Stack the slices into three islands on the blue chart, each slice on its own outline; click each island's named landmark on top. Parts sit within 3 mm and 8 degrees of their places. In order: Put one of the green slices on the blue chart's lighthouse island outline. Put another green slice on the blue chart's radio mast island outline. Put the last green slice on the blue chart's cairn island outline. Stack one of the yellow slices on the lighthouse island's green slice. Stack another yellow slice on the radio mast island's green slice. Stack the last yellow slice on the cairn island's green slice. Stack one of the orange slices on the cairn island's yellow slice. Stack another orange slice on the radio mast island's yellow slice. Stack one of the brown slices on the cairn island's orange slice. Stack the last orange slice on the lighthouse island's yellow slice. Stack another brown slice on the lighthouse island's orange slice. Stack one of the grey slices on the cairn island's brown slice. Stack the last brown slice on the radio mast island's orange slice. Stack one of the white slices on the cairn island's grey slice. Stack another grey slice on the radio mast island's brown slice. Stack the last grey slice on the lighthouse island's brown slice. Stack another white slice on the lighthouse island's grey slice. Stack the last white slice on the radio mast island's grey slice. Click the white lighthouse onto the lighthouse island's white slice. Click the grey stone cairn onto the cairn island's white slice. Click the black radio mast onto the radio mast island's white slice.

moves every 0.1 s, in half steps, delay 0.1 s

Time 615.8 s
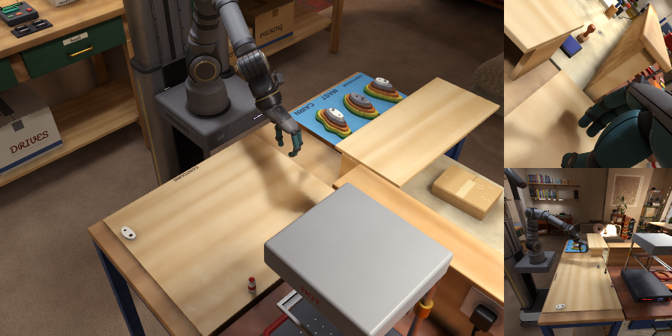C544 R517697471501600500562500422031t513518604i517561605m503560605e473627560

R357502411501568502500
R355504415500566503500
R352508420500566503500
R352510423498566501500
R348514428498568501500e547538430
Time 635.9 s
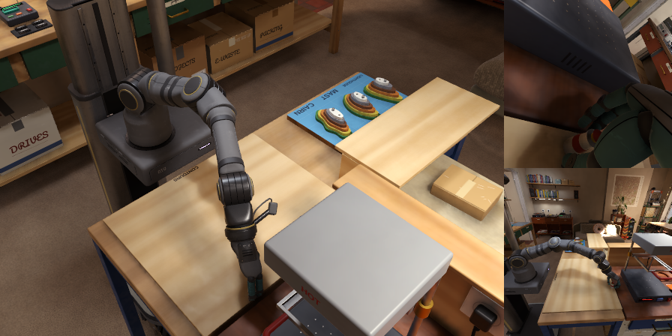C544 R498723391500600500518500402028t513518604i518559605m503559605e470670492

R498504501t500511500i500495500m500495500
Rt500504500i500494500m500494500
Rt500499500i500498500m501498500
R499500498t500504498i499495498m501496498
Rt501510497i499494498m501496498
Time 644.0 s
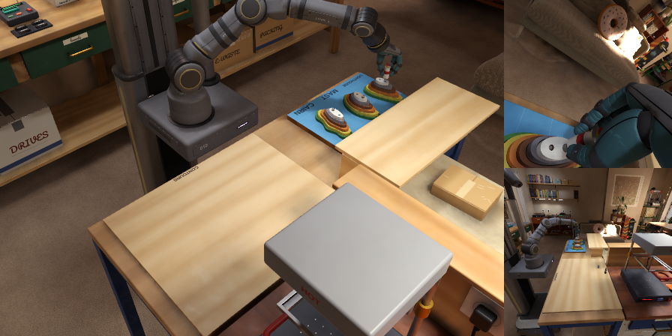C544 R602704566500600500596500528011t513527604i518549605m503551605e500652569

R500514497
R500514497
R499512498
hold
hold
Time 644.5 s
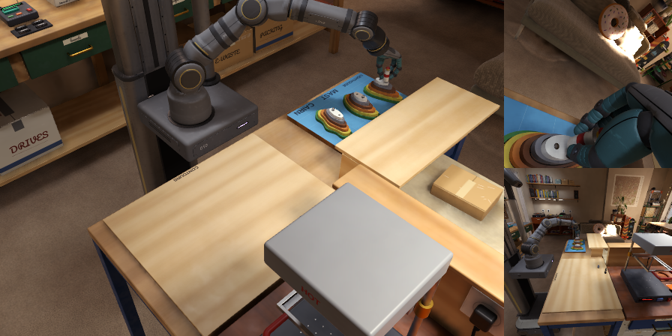C544 R602707566500600500596500528011t513527604i518549605m503551605e501653569

R499500498
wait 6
R500502497t500506498i500498499m500497499
Rt500501500i500499500m500499500
Rt500499500i500501500m500501500
Rt500499500i500502500m500502500
R499500498t500498500i500502500m500502500
Rt500498500i500503500m500503500
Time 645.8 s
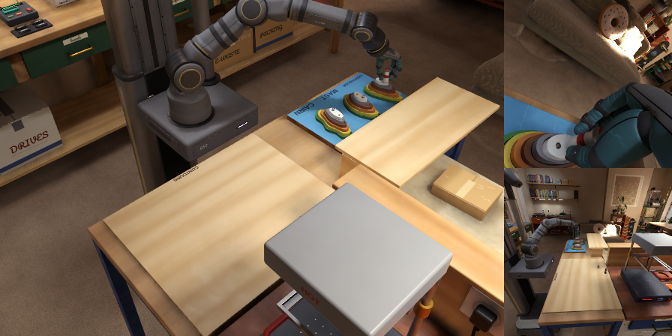C544 R602707566500600500596500528014t513525604i518551605m503552605e501653569

Rt500493500i500508500m500507500
Rt500495500m500506500
Rt500497500
hold
R499492498
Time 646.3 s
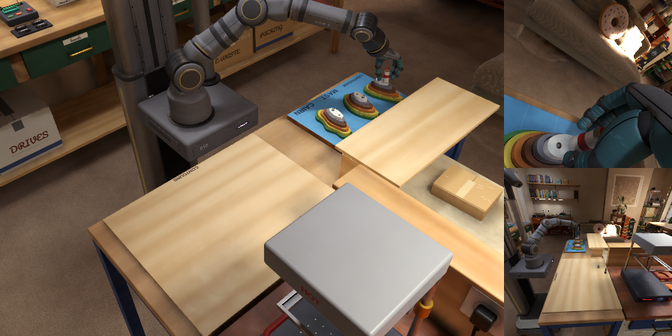C544 R602707566500600500596500528027t512520604i518559605m503559605e501653570

R499468498
R499442498
R499426498
R499430498t500505500i500497500m500496500
R499454496i500496500m500494500
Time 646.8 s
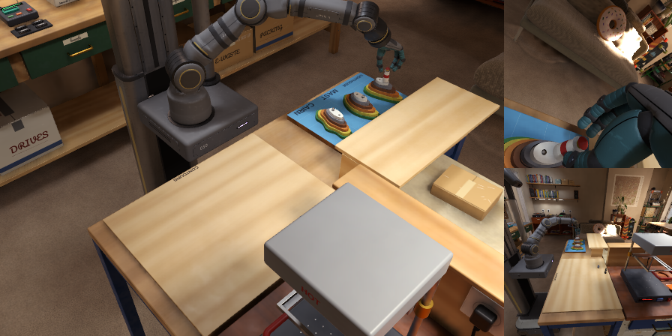C544 R602697566500600500596500528025t512520605i518558605m503559605e500652568

R501480494t500505500i500496500
R501498494t500504500i500496500m500494500
Rt500504500i500495500m500494500
R499504498t500504500m500494500
Rt500505500i500495500m500494500
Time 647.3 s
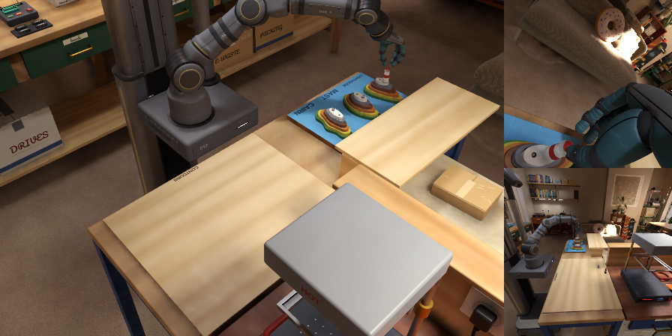C544 R602695566500600500596500528012t513527605i518552605m503550606e500652568

R499504498t500505500i500495500m500494500
R499504498t500505500i500495500m500494500
R499508498t500505500i500495500
R499512498t500505500i500495500m500498499
R498518497t500504499i500497499m500498499
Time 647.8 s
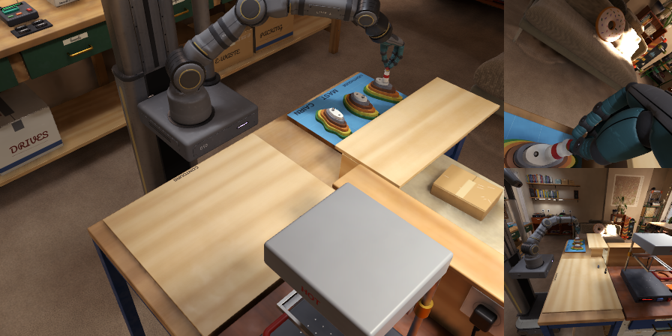C544 R602696566500600500596500528000t513534605i518545606m503542606e500652568

R496524498t501509496i499494497m501497498
R496528498t500507497i499495498m501495499
R496530498t500506498e501506512
R498530497m500497500e503508510
hold
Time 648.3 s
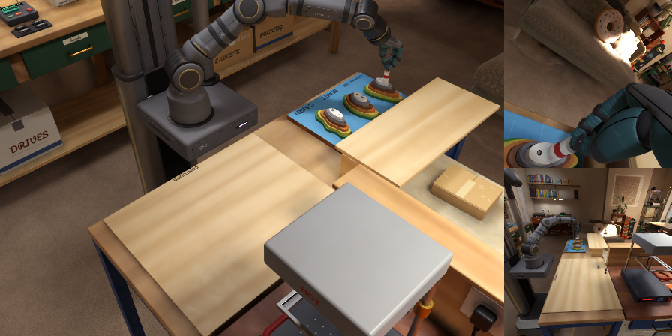C544 R602698566502600500596498528000t514536604i518543605m504538604e500651569

R499530498
hold
hold
R499520498
R502512499
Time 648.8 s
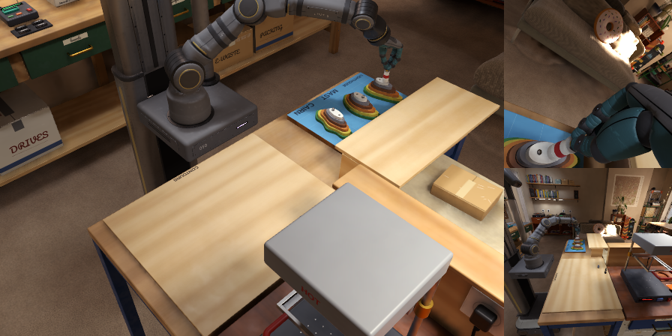C544 R602698566502600500596498528000t513535604i518543605m504538604e500652569

R502506499
R502500499
Rt500503499i500499499m500503500
Rt500497500i500504500m500508501
Rt499493500i500508500m500512501
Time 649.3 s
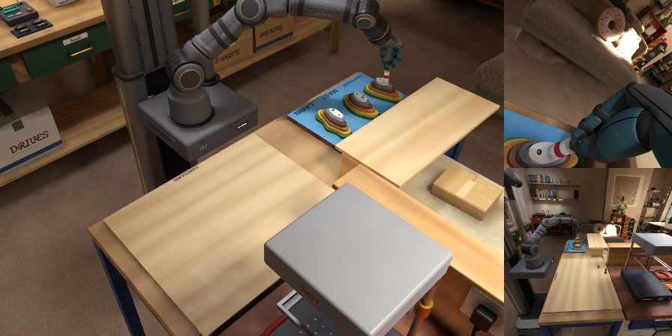C544 R602697566500600500596500528000t513535604i518543605m504539604e500652569

Rt499493500m500512501
Rt499493500m500511501
Rt500497500m500504500
Rt500499500m500500501
R498496497t500497500i500504500m500502500
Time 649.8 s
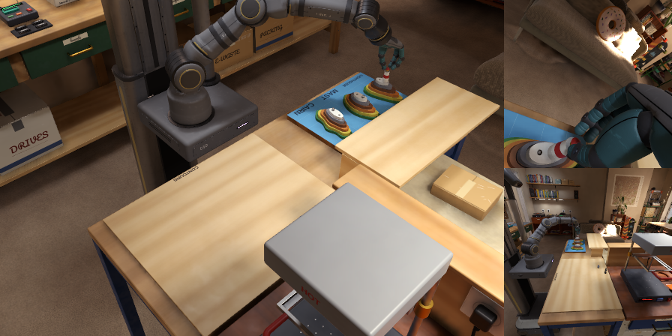C544 R602698566500600500596500528011t512527604i518550605m504552605e500652569

R493482488500504500500t500491500i500509500m500508500
R485468471500508500500t500486500i500514500m500513499
R467466437500520500500m500511500
R445476403500530500500
R429488376500540500500
